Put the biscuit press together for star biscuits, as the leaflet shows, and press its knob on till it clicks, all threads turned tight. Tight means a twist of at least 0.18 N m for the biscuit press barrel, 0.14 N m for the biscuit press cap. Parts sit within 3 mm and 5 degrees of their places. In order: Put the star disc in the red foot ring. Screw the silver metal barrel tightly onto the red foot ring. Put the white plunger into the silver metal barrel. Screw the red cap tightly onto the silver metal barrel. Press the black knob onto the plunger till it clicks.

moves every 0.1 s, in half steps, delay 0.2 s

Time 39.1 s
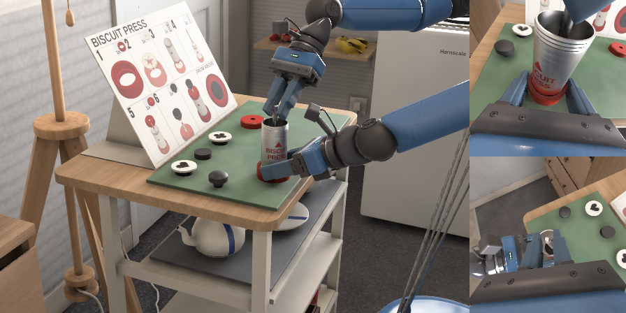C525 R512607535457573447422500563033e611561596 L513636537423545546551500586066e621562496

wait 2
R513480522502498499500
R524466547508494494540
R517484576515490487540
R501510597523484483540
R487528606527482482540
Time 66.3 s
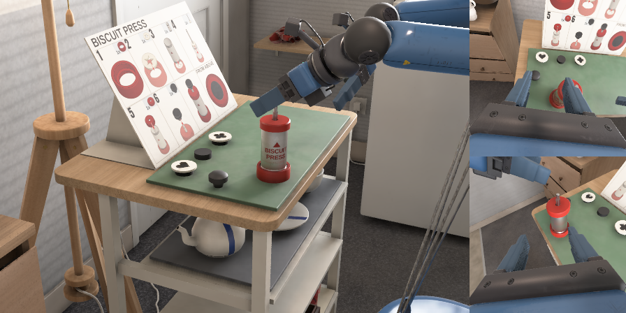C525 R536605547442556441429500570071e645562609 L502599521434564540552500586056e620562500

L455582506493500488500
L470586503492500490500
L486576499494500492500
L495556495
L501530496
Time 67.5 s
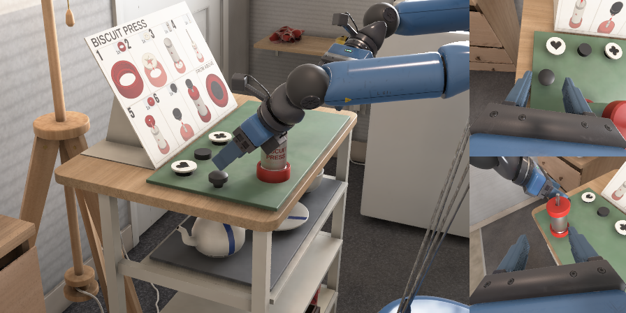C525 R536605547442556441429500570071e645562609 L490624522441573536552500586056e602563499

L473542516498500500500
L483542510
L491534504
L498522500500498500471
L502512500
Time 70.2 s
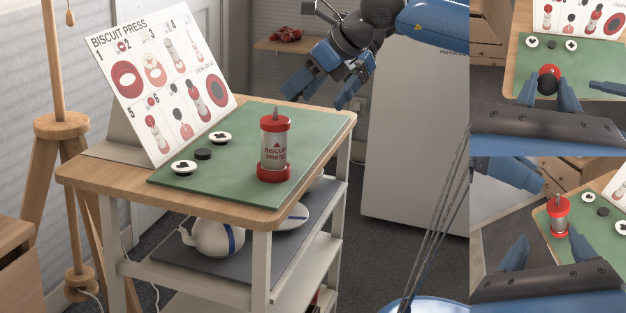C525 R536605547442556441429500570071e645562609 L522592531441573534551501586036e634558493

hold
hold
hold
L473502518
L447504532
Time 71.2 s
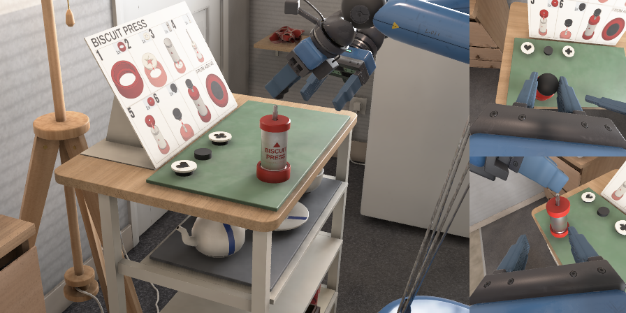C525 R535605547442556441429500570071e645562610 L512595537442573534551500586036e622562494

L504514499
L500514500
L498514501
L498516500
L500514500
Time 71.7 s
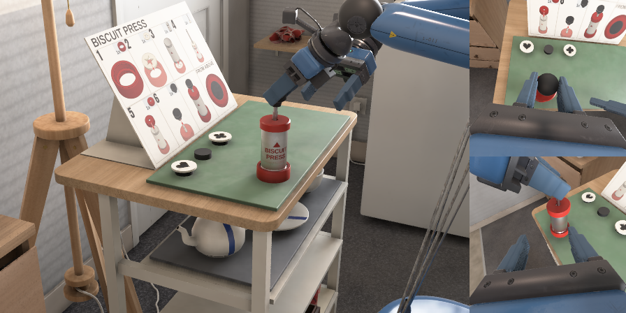C525 R536605547442556441429500570071e645562609 L512600537441573534551501586036e623562494

L502508500
hold
hold
hold
L500514500499500496500
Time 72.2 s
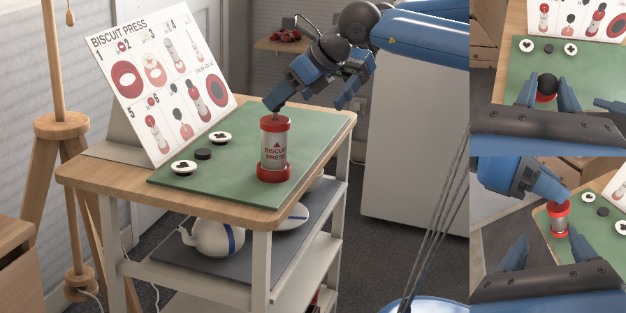C525 R536605547442556441429500570071e645562609 L512601537441573535551501586036e623562494

L502522499
L504532499498500493500
R498500500 L502540499496502491500
L502546499495502488500
L502550499
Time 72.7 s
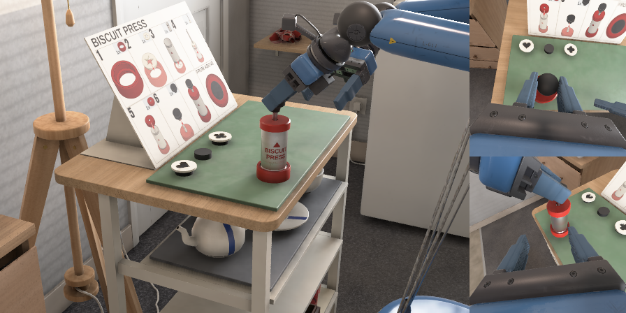C525 R537604547441556441429500570071e645562609 L512602537441573535551501586036e622562494

L502552499495500488500
hold
hold
hold
R510498509495502503500 L502528499498502493500
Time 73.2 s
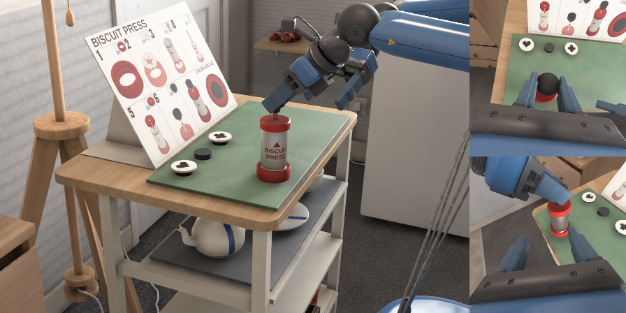C525 R537605547441556441429500570071e645562609 L512603537441573534551500586037e622562494

R525494516492502508500 L502514499499502498500
R530496520491500510500 L502498500500500498500
R527498517492500508500 L500480500500500500500
R516500510495500505500 L500460500
L500452498
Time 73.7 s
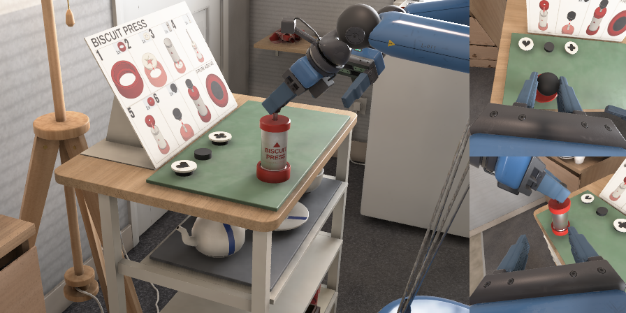C525 R542604551438549438429500571071e654560612 L512603537442574534551500586036e623562494

L500470498
L500490500
hold
hold
hold
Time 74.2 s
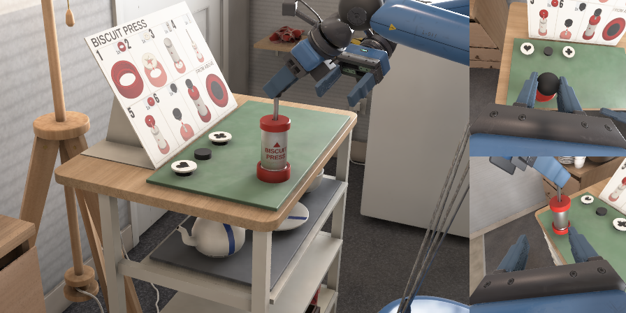C525 R543604551438547438429500571071e654560612 L512595537442573535551500586036e622562494

L500518500
L500538500
L500536500
L500524500500500500518
L502512500
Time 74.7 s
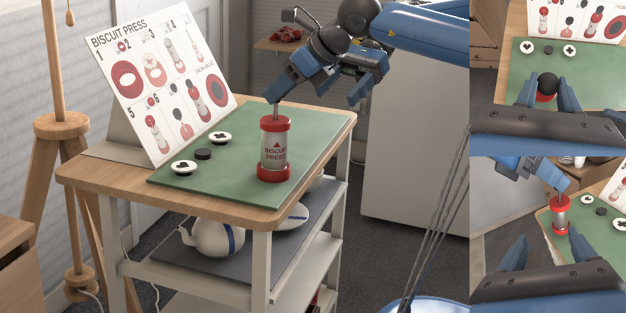C525 R543604551438547438429500571071e654560612 L512600537442573535551500586036e623562494

L502504500
hold
hold
hold
hold
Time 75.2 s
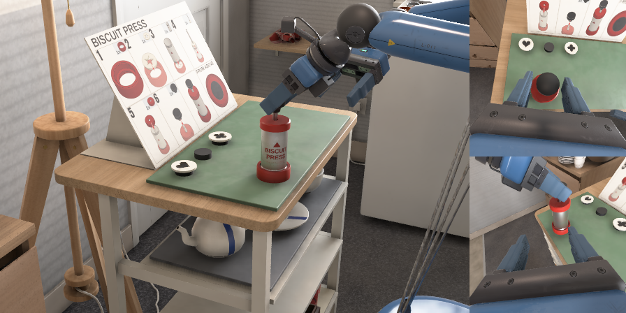C525 R543604551438547438429500571071e654560612 L512603537442573535551500586054e623562494

hold
L517482490
L535462475500502500500
R502500500 L543452457500506500500
L542450444502508500500
L537464447502508500500
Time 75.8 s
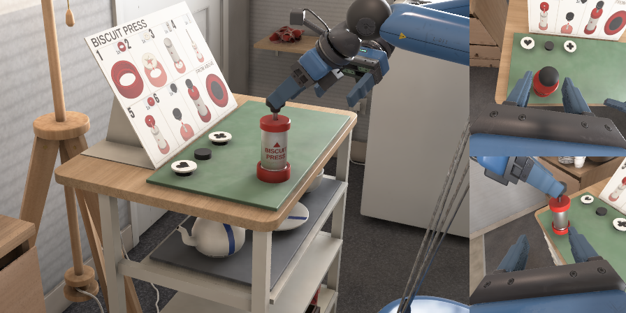C525 R543604551438547438429500571071e654560612 L518596532442573536553500585054e630560494

L531482458500506500500
L518494478
L506500493
hold
hold
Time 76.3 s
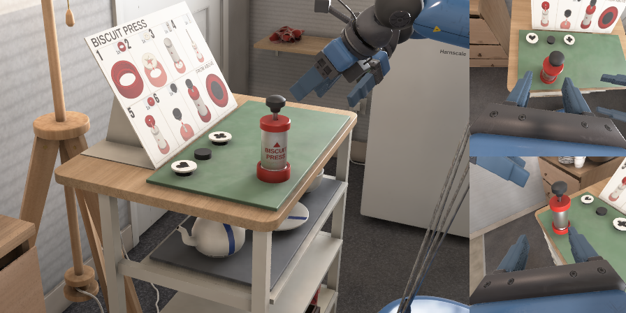C525 R543604552438547438429500571071e654560612 L525591523444573539557500582054e637558499

hold
hold
hold
hold
hold
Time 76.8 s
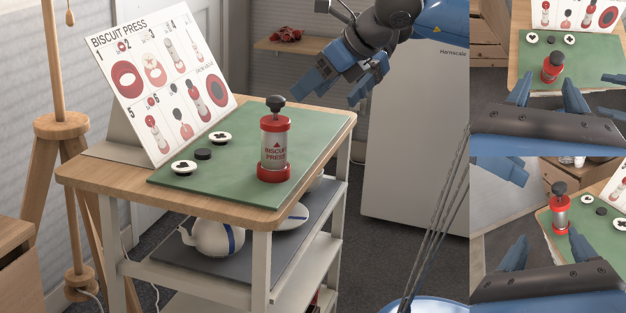C525 R543604552438547438429500571071e654560612 L525591523444573539557500582054e637558499

hold
hold
hold
hold
hold
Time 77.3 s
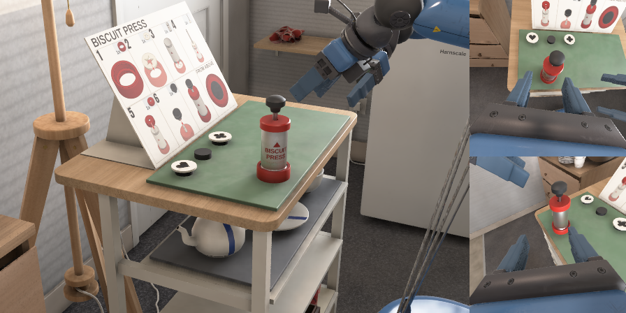C525 R543604552438547438429500571071e654560612 L525591523444573539557500582054e637558499

done
